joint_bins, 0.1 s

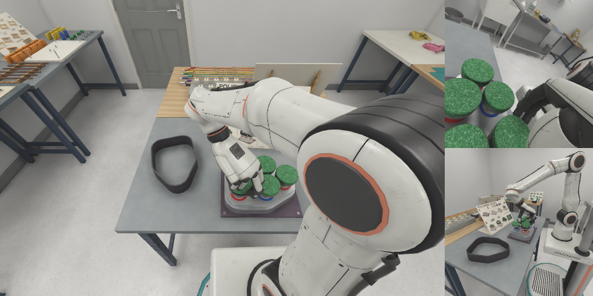R joints -27 2 119 -50 116 125, 362 83 152, 0 0 -100, -69 -72 0, 74, tips 22 17 177, 34 112 178, 9 111 178, -14 61 79, -31 59 72. Torso joints 528. Base. Camera 19 155 713, 66 -2 -75, -3 -100 0

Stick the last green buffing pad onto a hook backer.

128 129 129 130 125 130 110 128 128 128 128 128 128 128 128 128 128 128 128 128 128 128 128 128 128 128
